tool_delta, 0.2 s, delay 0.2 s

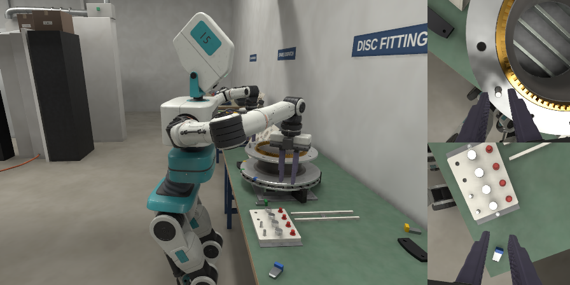R 258 394 880, 0 100 0, 88 0 -47, 30. L 200 399 1438, 0 100 0, 77 0 -63, 30. Base. Camera 665, 0 28 96, 100 1 0

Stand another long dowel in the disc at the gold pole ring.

R499465605500500500500 L500500466500500500536 B500500500
